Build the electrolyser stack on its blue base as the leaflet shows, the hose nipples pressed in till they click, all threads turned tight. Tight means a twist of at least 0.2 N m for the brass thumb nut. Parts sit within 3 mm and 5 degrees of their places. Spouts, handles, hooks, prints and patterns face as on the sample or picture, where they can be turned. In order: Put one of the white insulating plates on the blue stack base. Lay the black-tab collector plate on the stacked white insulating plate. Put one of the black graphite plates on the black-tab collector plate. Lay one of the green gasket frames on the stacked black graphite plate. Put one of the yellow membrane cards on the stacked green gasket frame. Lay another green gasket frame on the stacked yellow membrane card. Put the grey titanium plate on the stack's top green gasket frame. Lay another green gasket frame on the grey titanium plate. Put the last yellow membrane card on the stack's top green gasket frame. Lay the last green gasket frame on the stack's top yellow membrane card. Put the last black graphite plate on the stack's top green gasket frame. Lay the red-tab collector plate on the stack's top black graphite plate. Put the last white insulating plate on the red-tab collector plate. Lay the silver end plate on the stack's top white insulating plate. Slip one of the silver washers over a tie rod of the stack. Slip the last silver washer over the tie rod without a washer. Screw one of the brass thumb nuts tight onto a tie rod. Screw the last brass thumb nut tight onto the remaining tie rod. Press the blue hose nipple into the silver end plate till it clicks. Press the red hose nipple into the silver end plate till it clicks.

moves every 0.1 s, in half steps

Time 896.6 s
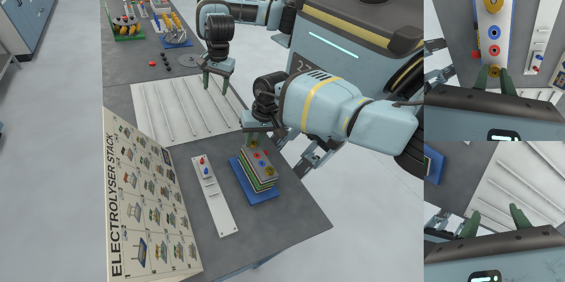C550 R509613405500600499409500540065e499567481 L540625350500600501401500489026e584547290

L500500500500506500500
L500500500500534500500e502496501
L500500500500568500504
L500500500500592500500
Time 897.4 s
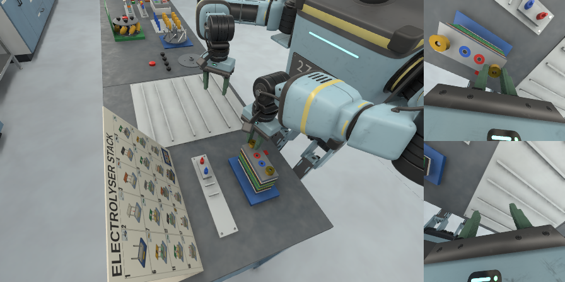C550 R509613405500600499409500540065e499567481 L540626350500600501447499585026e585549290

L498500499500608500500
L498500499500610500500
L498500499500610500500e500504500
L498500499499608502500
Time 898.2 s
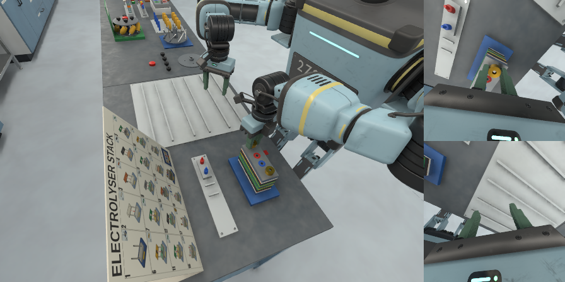C550 R509613405500600499409500540065e500567481 L540626350501600500587499550026e585552289

L499500502500610500500
L499500502500610500500
L499500502500608500500e500502500
L499500502500608500500
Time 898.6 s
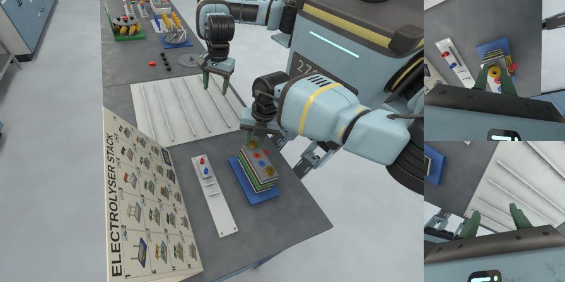C550 R509613405500600499409500540065e500567481 L540626350500600500596500472026e585553289

L499500502500610500500
L500500500500610500500e500502500
L500500500500610500500
L500500500500610500500
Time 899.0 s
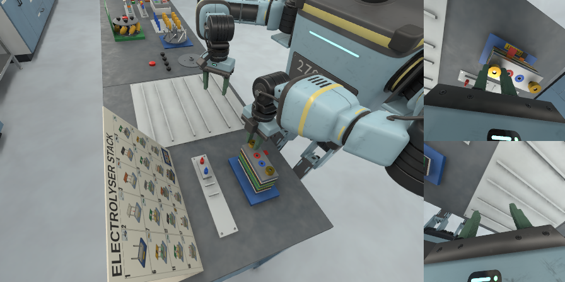C550 R509613405500600499409500540065e500567481 L540626350500600500546500411026e585553289

L500500500500608500500e500502500
L500500500498608499500
L500500500498608499500
L500500500500600500500e500502500
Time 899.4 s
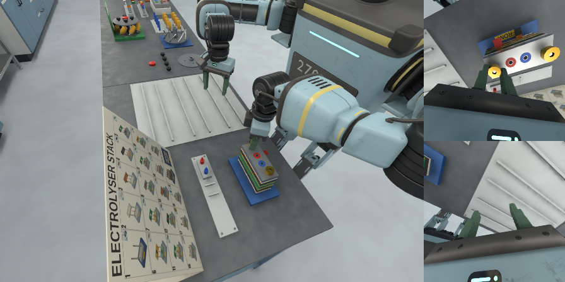C550 R509613405500600499409500540065e500567481 L540626350500600500469500405026e585555289

L500500500500584500510
L500500500500550500508
L501500498500518500500
L501502498
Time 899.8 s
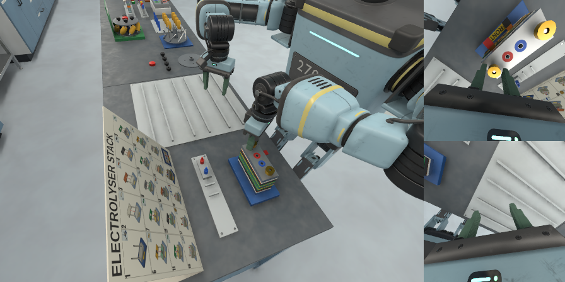C550 R509613405500600499409500540065e500567481 L540626350500600501442500419034e585555289

L500502500500494500500
L500500500500466500500
L500500500500432500500
L500500500500408500500e498492503
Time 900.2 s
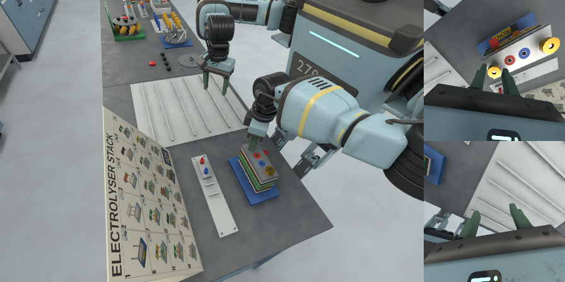C550 R509613405500600499409500540065e500567481 L540626350500600500472500404034e585555289

L500500500500398500500
L500498500500392500500
L500500500500390500500e499496502
L500500500500392500500
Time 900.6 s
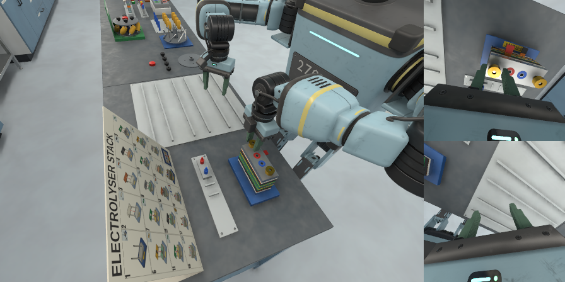C550 R509613405500600499409500540065e500566481 L540626350500600500549500413034e585554289

L499500502500392500500
L500500500500390500500e499496502
L500500500500390500500
L500500500499392502500
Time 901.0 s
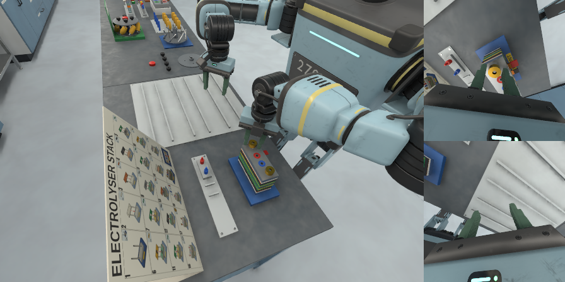C550 R509613405500600499409500540065e500566481 L540626350500600500597500474034e585553289

L500500500500392500500e500494500
L500500500502392501500
L500500500500390500500
L502500501500390500500e499492502
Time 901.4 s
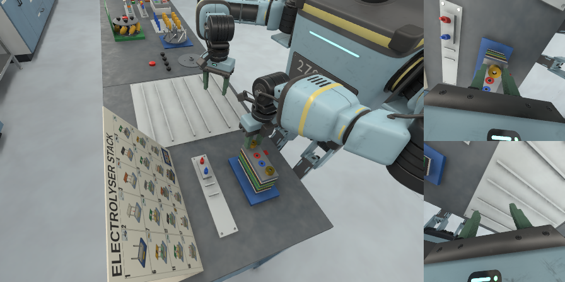C550 R509613405500600499409500540065e500567481 L540626350500600500585500552034e585553289

L500500500500392500500
L500500500500392500500
L500500500502390501500e500494500
L500500500502390501500
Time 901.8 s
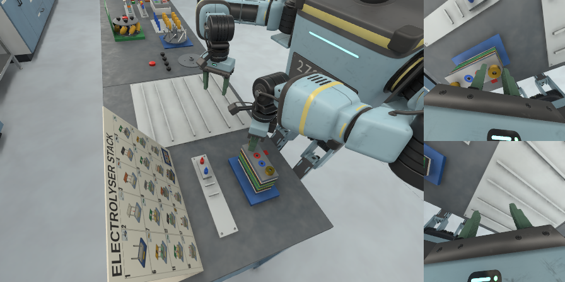C550 R509613405500600499409500540065e500567481 L540626350500600501522499598034e585551289

L500500500500392500500
L500498500500392500500e500492504
L500500500500392500500
L500500500500390500500
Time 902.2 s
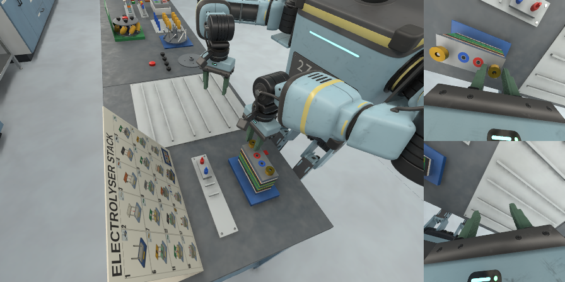C550 R509613405500600499409500540065e500566481 L540626350500600500446500584034e585550290

L500502500502390501500e499494502
L500500500502392501500
L500500500500394500500
L500500500500402500500e498490503
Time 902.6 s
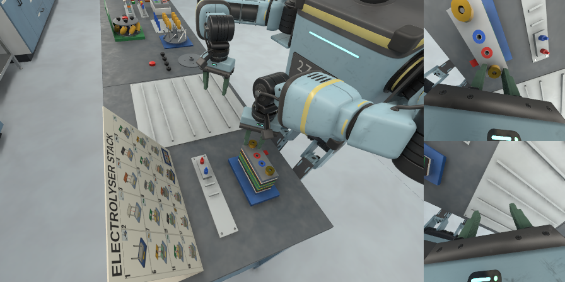C550 R509613405500600499409500540065e500567481 L540626350500600500402500520034e584549290

L499500502500416500500
L500500500500448500500
hold
hold
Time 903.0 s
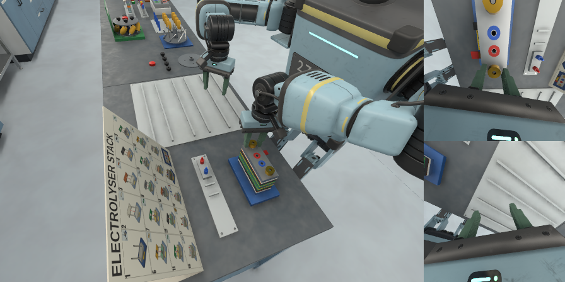C550 R509613405500600499409500540065e499567481 L540626350500600500401500489034e584547291

hold
L500498500
L500498500500500500485
L500498500
hold
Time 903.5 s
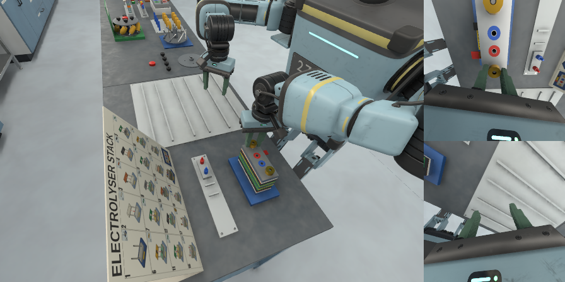C550 R509613405500600499409500540065e499567481 L540626350500600500401500489026e584547290

hold
L500498500500506500500
L500498500500532500500
L500498500500564500504
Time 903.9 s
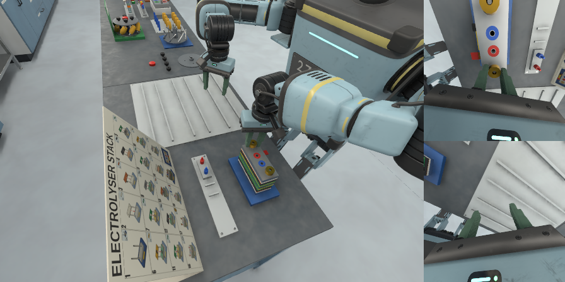C550 R509613405500600499409500540065e499567481 L540626350500600500400500499026e584548290

L500498500500586500500e503502499
L500498500500598500500
L500498500500602500500
L500498500500602500500e499504497
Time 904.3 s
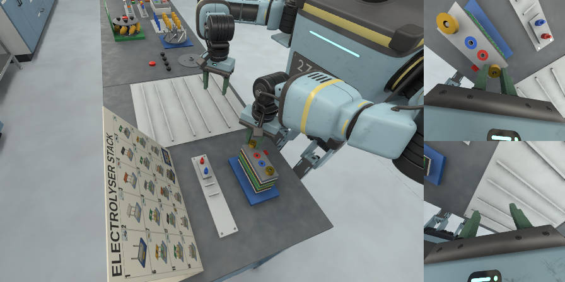C550 R509613405500600499409500540065e500566481 L540626350500600501422499562026e585549290

L500498500500604500500
L500498500500604500500
L500498500500604500500e500504500
L500498500498604499500
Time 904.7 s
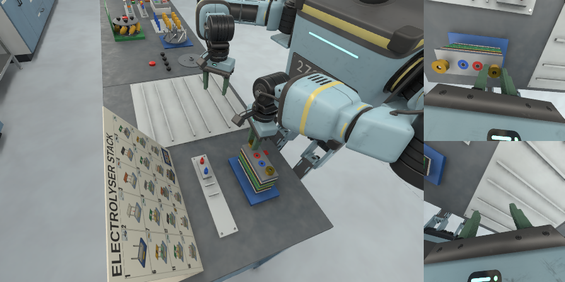C550 R509613405500600499409500540065e499567481 L540626350500600501486499599026e585551289

L500500500498604499500
L500500500500602500500e500502500
L500500500500602500500
L500500500500604500500
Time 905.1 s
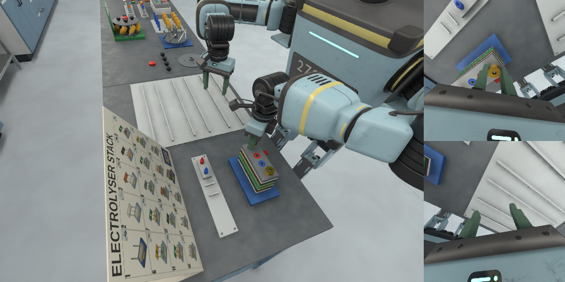C550 R509613405500600499409500540065e500567481 L540626350500600501558499582026e585551289

L500500500500604500500e500504500
L500500500500604500500
L500500500500604500500
L500500500500604500500e500502500
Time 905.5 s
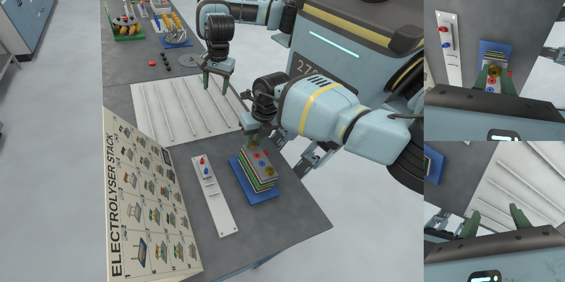C550 R509613405500600499409500540065e500567481 L540626350500600501598499519026e585553289

L500500500499604502500
L500500500497604501500
L500500500498604499500
L500500500500602500500e500500500
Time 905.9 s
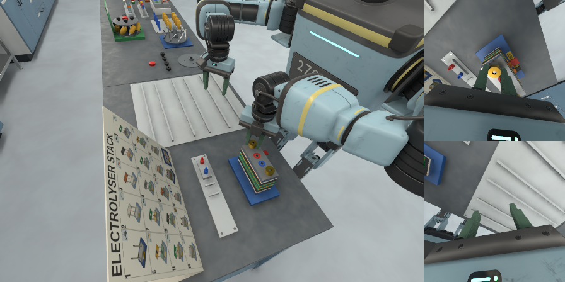C550 R509613405500600499409500540065e500567481 L540626350500600500584500446026e585554289

L500500500500590500500
L500500500500578500500
L498500499500564500500
L498500499500556500500
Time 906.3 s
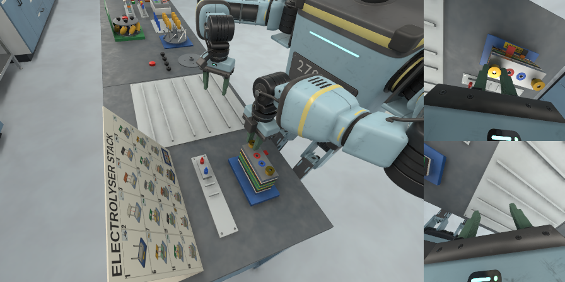C550 R509613405500600499409500540065e500567481 L540626350500600500541500409026e585554289

L500500500500546500500e500496500
L502500501500538500500
L503500499498530499500
L501500498500526500500
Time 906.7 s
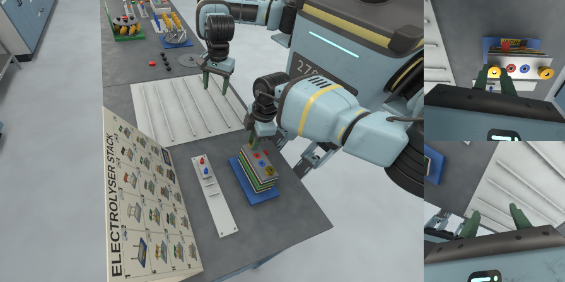C550 R509613405500600499409500540065e500567481 L540626350500600500514500401026e585554289

L500498500500520500500
L500498500500516500500
hold
hold
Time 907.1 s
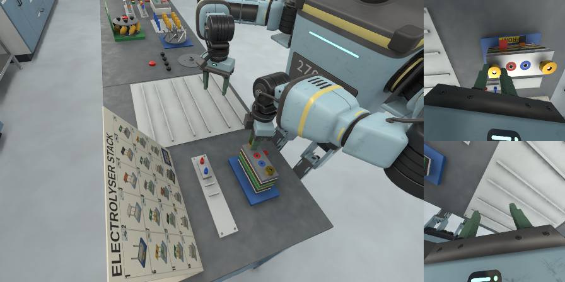C550 R509613405500600499409500540065e500567481 L540626350500600500503500400026e585554289

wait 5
L500498500500502500490
hold
L500498500500508500500
L500498500500518500500
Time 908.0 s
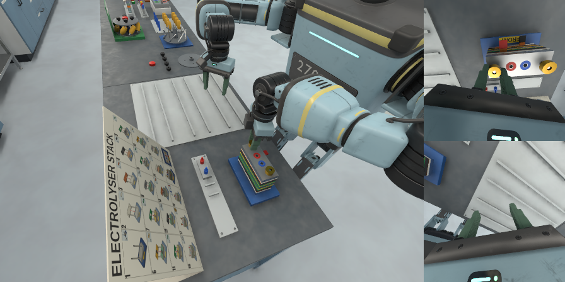C550 R509613405500600499409500540065e500567481 L540626350500600500502500400026e585554289

L500498500500526500500
L500498500498526499500
L500498500498522499500
L501498498500518500500
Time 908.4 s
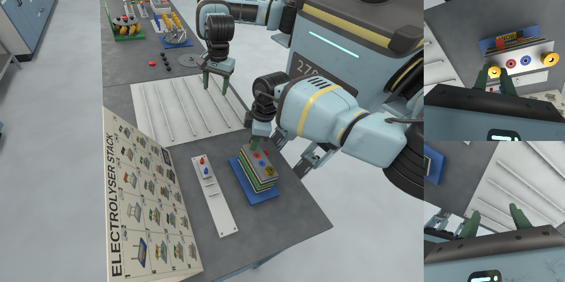C550 R509613405500600499409500540065e500567481 L540626350500600500486500401026e585555289

L501498498500514500500
L501498498500512500500
L500498500500508500500
L500498500500506500500
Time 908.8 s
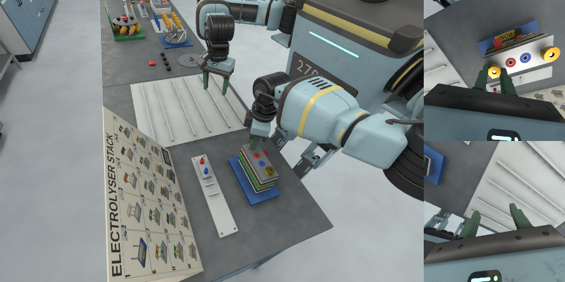C550 R509613405500600499409500540065e500567481 L540626350500600501478501403025e585555289

hold
hold
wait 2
L500498500499502502510
L500498500499502502509
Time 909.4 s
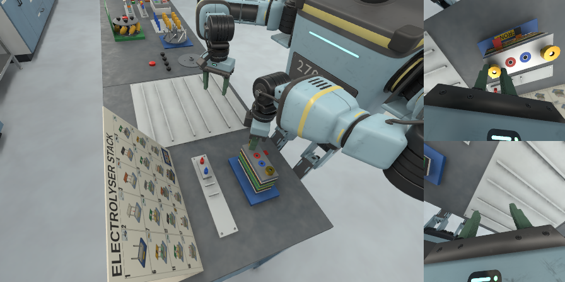C550 R509613405500600499409500540065e500567481 L540626350499600500476500403031e585555289

L501498498500500500500
hold
L500500500500480500500e498492503
L499502502500448500500
